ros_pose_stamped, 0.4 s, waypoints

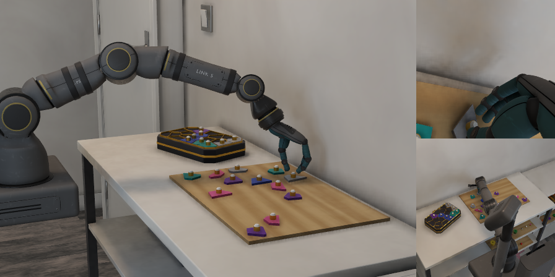R 673 -205 39, 0 0 -100, 76 -65 0, 17, tips 13 25 105, 18 54 105, 4 54 106. Base. Camera -118 -1612 513, 36 90 -24, 93 -38 -1
pose: {position: {x: 0.6732, y: -0.2052, z: 0.0386}, orientation: {x: -0.907, y: -0.420, z: 0.000, w: 0.000}}
gripper: {position: 0.0169}
thumb: {thumb_x: 0.0126, thumb_y: 0.0246, thumb_z: 0.1049}
index: {index_x: 0.0180, index_y: 0.0542, index_z: 0.1055}
middle: {middle_x: 0.0038, middle_y: 0.0541, middle_z: 0.1055}
base: {forward: 0.0000, left: 0.0000, turn_left: 0.000}

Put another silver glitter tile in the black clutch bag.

pose: {position: {x: 0.6732, y: -0.2052, z: 0.0246}, orientation: {x: -0.908, y: -0.420, z: -0.001, w: -0.001}}
gripper: {position: 0.0173}
thumb: {thumb_x: 0.0126, thumb_y: 0.0247, thumb_z: 0.1049}
index: {index_x: 0.0180, index_y: 0.0535, index_z: 0.1055}
middle: {middle_x: 0.0028, middle_y: 0.0542, middle_z: 0.1055}
base: {forward: 0.0000, left: 0.0009, turn_left: 0.000}
